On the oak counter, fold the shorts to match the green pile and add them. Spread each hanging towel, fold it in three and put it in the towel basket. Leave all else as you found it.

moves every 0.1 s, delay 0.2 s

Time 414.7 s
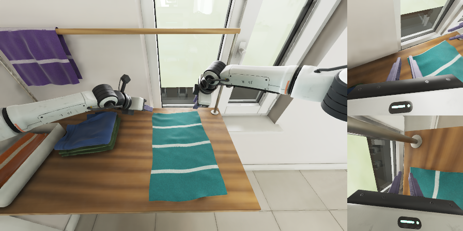C542 R529606387491586549491549413026e583532298 L469607379532571563594484470028e394550285 E500542

R501491488496500501500 L502489492499507505500
R502489484494499501500 L503486489498509507504e500484502
R502487481494499501500 L504485486497510509500e500481502
R502487479494499502504 L505485484497511510500
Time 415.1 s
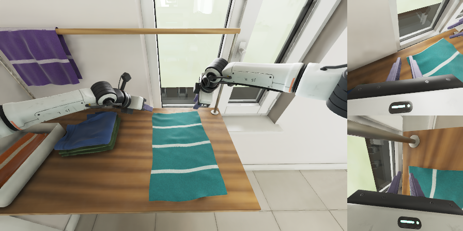C542 R530603383489588546490545411030e586529297 L469603377533573560592489463032e393546285 E500542

R502489477493499502500 L505487483497512510500
R502490476494499501500 L506489483497512509500
R502493475494499500500e510490494 L506492482496511509503
R504495475495499499500 L506494480496511509500
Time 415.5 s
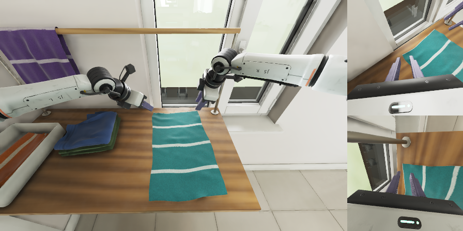C542 R530597374486592537490536407034e592526294 L471597370531580551585500448032e394539286 E500542

R505496473495499499500 L508496476497512509500
R507497471494499499500 L510497473497513510500
R508496469495499499500 L511497471496514511500
R508497467495498499500 L511496470496514511500
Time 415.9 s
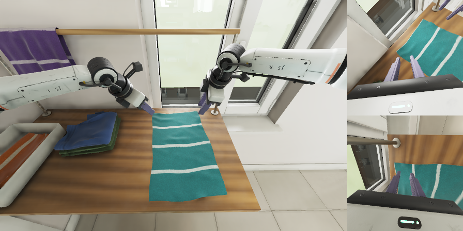C542 R532595362487595530492529405034e597523291 L475595360527587542574509433035e396535287 E500542

R508497466494498499500 L511497468496514510500
R508497466494498499500 L511497468496514509500
R508498465495498499500e513494489 L510498467496513509500
R508499466495499498503 L509498467496512509500
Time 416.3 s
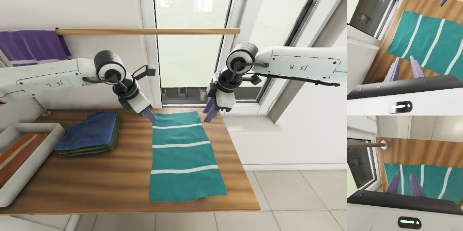C542 R537594345488597521496521402034e605521286 L480593344520593530552516416035e400531289 E500542

R507499467495499498500 L507499467495511507500
R505500468496499499500 L506500468495511505500e506492502
R504501469496499499500 L505501468495510505500
R503503469496499498503 L504503467496509504500
